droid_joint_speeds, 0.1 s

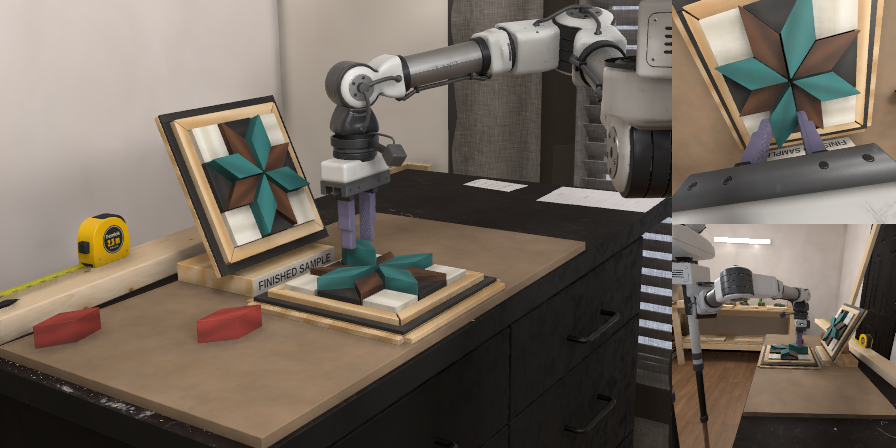R joints 59 107 -91 117 -75 82 57, 675 3 95, 0 -1 -100, 1 100 -1, 37. Torso joints 690. Base. Camera -95 1076 460, 58 -77 -25, -80 -59 -4

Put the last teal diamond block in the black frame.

[-0.03, -0.08, -0.14, 0.03, -0.13, -0.10, 0.04, 0.73, 0.000, 0.000, 0.000, 0.00]
